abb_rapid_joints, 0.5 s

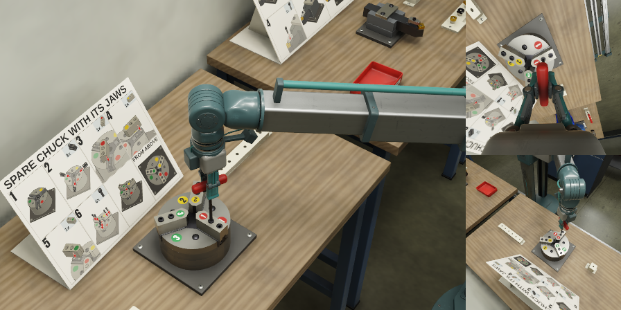R joints 48 97 185 185 0 -97 -22, 603 -611 236, 0 0 -100, 43 90 0, 14. Torso joints 687. Base. Camera 1376 56 1390, -55 -43 -72, -61 79 -1
MoveAbsJ [47.9,97.4,185.2,185.1,0.1,-97.4,-22.3], vmax, fine, tool0;
g_MoveTo 13.7;
Set_torso [687.0];
Set_base [0.0,0.0,0.0];

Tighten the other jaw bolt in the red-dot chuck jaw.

MoveAbsJ [47.9,97.4,185.7,185.6,0.1,-97.6,-99.4], vmax, fine, tool0;
g_MoveTo 0.0;
